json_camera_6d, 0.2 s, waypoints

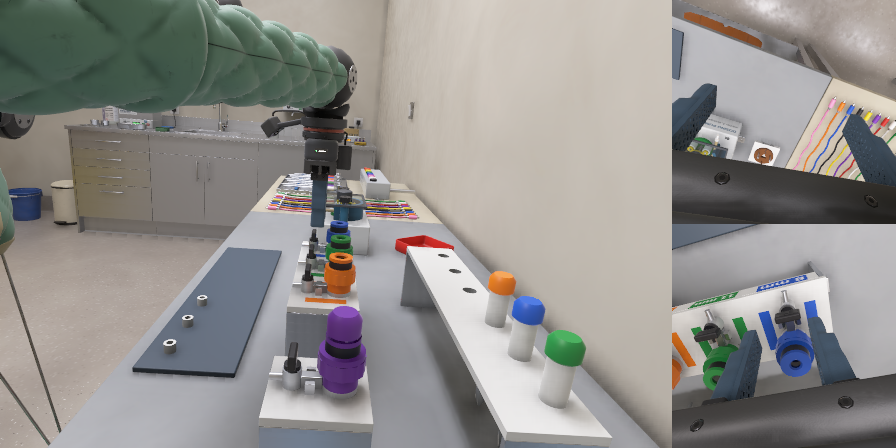R -28 -14 655, -7 96 26, 1 -26 97, 42. L -300 -355 1115, -7 96 26, -13 -27 95, 110. Base. Camera 335, 7 -96 -26
{"right": {"position": [-0.028, -0.014, 0.655], "rotation": [-0.998, -0.070, -0.009, 0.010, -0.259, 0.966], "gripper": 0.042}, "left": {"position": [-0.300, -0.355, 1.115], "rotation": [-0.989, -0.033, -0.147, -0.133, -0.268, 0.954], "gripper": 0.110}, "base": [0.000, 0.000, 0.000]}

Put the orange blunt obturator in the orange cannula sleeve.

{"right": {"position": [0.073, -0.022, 0.550], "rotation": [-0.997, -0.066, -0.024, -0.006, -0.260, 0.966], "gripper": 0.042}, "left": {"position": [-0.300, -0.355, 1.115], "rotation": [-0.989, -0.031, -0.147, -0.133, -0.269, 0.954], "gripper": 0.110}, "base": [0.000, 0.000, 0.000]}
